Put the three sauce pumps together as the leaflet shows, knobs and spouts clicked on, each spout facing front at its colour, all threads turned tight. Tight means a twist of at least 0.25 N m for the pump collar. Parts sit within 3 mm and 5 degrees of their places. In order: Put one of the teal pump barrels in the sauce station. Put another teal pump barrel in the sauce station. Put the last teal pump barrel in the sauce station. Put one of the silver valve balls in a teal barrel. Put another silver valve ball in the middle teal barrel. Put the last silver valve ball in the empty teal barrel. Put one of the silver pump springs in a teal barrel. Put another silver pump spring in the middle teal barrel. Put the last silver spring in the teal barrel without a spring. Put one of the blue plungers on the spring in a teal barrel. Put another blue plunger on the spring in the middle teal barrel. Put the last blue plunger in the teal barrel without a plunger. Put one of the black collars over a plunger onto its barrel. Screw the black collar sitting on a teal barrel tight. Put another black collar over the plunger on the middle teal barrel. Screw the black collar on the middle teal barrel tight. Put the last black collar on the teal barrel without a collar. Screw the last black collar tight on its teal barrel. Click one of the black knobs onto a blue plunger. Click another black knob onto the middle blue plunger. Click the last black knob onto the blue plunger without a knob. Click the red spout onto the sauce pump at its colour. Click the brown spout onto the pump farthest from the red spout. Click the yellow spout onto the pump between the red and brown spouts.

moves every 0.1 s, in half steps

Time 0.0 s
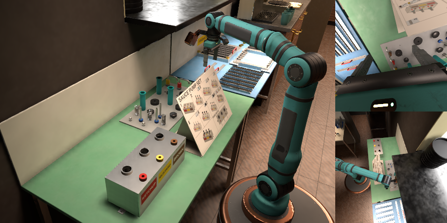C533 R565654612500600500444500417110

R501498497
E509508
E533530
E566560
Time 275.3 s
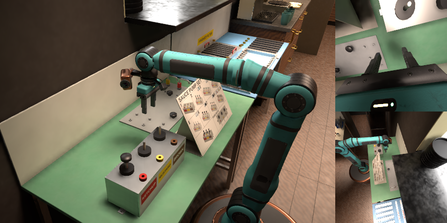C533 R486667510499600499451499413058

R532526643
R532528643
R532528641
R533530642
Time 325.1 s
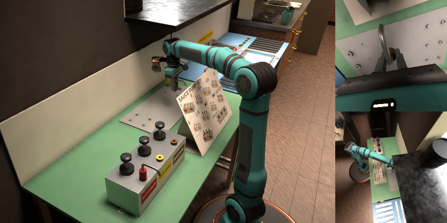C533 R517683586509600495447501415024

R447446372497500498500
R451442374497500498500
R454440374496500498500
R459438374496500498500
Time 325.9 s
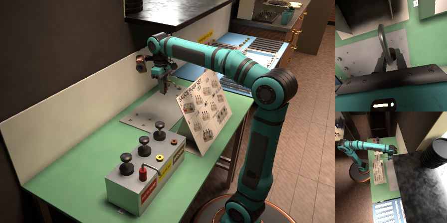C533 R501663544512599494447501415024

R481444365
R489450362499496502500
R498458359500496504500
R511470360500496504500
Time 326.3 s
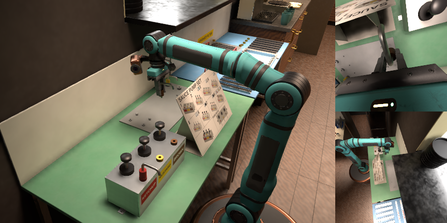C533 R499655522511599494449501414024

R521484361502496505500
R533500364501496507500
R541518367502496508500
R549536373504496509500
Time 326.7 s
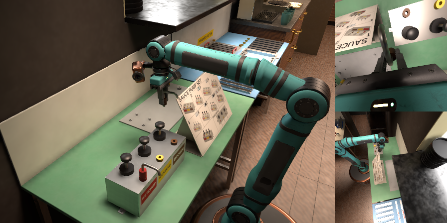C533 R503655500508600496451501413024

R552550380503498510500
R551564392504498511500
R545570405502500510500
R534572422503500509500
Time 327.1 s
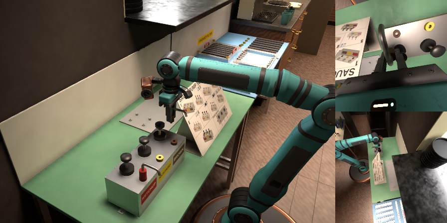C533 R511664482503600499452501412024

R522566441501500507500
R512552462
R507536478501500504500
R504520491
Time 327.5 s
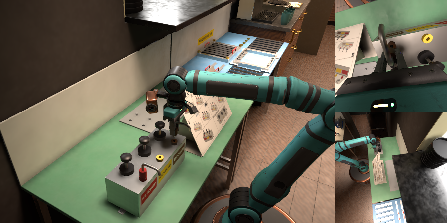C533 R513674474500600500452500412024

hold
hold
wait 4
R502500499
hold
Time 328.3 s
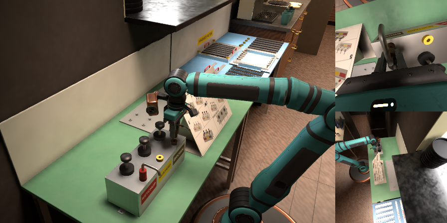C533 R513675474500600500452500412024

hold
hold
R502508499
R502516499
R502524499
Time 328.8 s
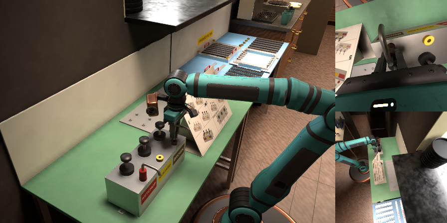C533 R513676474500600500452500412024

R502526499
R502526499
R502526499
R502524499
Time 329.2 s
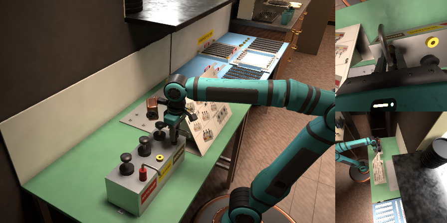C533 R513681474500600500452500412024

R502522499
hold
hold
R502510499
R502502499
R502498499
R502494499
hold
R502492499
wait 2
R502492499500500500520
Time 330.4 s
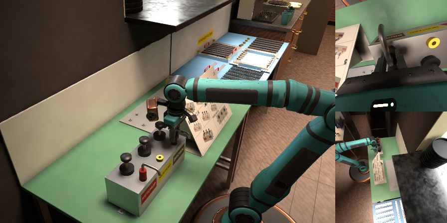C533 R513681474500600500452500412024

hold
hold
hold
R502492499
R502476499
